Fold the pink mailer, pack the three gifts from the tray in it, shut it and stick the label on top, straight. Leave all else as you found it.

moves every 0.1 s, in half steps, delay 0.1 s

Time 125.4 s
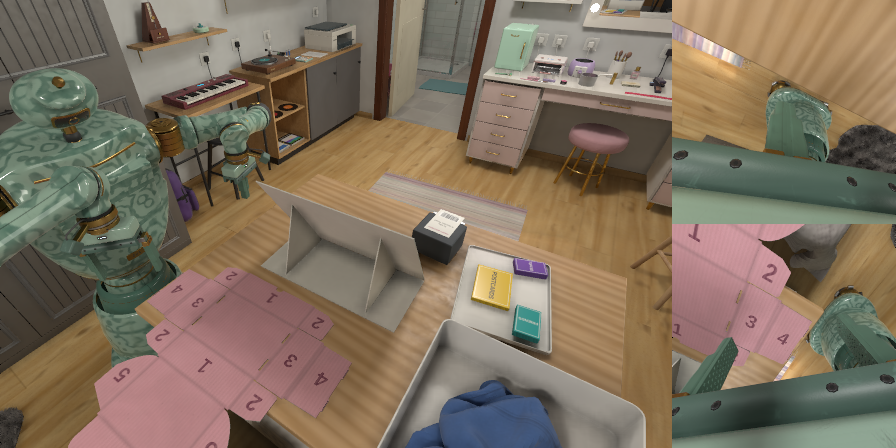C540 R384647385510599493401510500110e325613344 L422660480500600500459500409000e428622550

R580534482503578482500 L487500474500540500500
R582534483506578482500e537530521 L486500473500540500500
R582534483506576482500e537522524 L487500474498540501500
R582534483505576481500e536516525 L487500474498540501500
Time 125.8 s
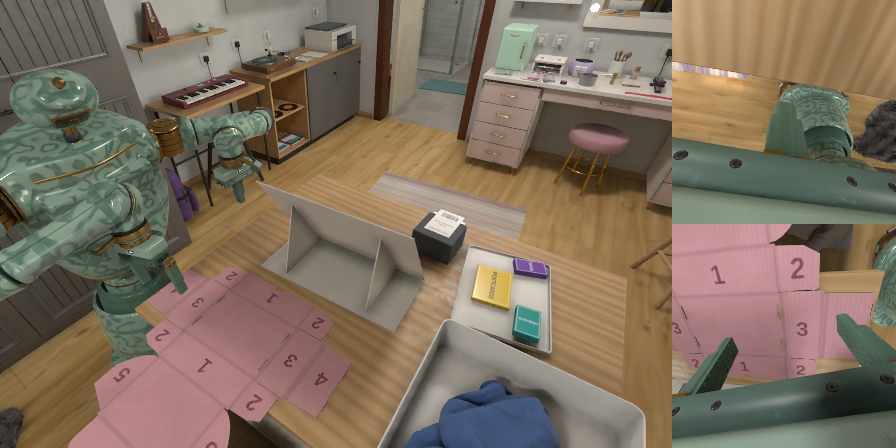C540 R401654381517598489418520553110e333619349 L419660474500600500434500425000e431623543

R580534485507576479500e536512525 L487500474500540500500
R582532483510576477500e534508527 L486500473500540500500
R582532483511574476500e538508531 L487500474500540500500
R582532483512574477500e537508534 L486500476500540500500
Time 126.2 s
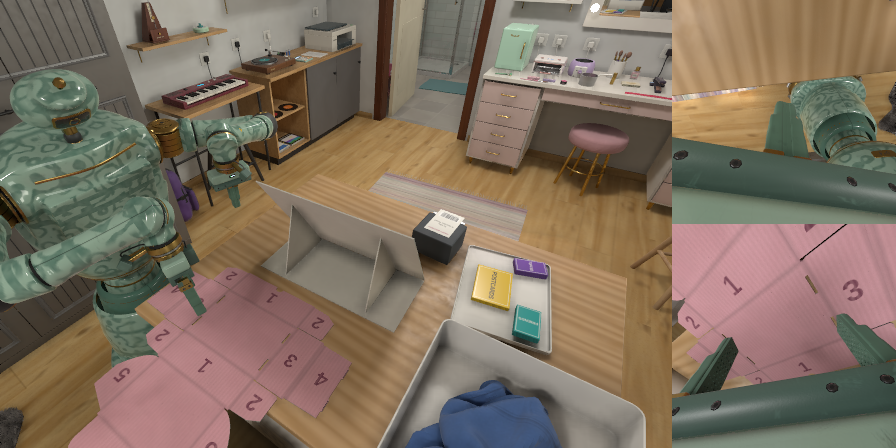C540 R416660378523596485454524586110e339620353 L417660469500600500417500444000e433625537

R580534485512574477500e538514538 L486500476498540501500
R580534482514574476500e538516541 L487500474498540501500e507502471
R579536483514574473500e539520546 L487498474500540500500e507492471
R573544483516572472500e535524547 L487498474499540498500e508496468
